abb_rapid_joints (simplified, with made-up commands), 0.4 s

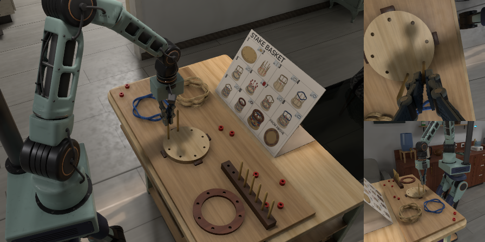R joints -56 27 -25 115 18 42 99, 386 252 963, -1 1 -100, -98 -18 0, 6. Torso joints 397. Base. Camera 164 -657 1874, 21 68 -70, 96 -29 0
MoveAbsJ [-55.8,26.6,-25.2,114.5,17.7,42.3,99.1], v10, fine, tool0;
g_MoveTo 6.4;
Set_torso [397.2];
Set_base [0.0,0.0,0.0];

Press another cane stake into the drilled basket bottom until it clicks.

MoveAbsJ [-56.1,26.9,-25.4,114.2,17.4,42.7,99.6], v10, fine, tool0;
g_MoveTo 27.6;
